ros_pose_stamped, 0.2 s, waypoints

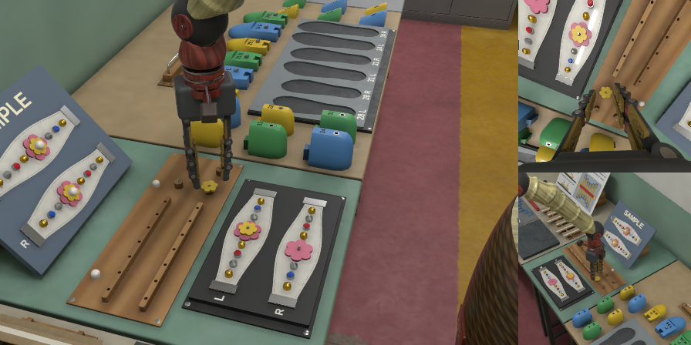R 625 -199 59, 0 1 -100, 90 43 0, 38. Camera 362 523 651, 19 -77 -62, -97 -23 0
pose: {position: {x: 0.6254, y: -0.1994, z: 0.0586}, orientation: {x: -0.535, y: -0.845, z: -0.004, w: 0.002}}
gripper: {position: 0.0378}

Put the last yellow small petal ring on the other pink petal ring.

pose: {position: {x: 0.6296, y: -0.2046, z: 0.0567}, orientation: {x: -0.524, y: -0.851, z: -0.003, w: -0.003}}
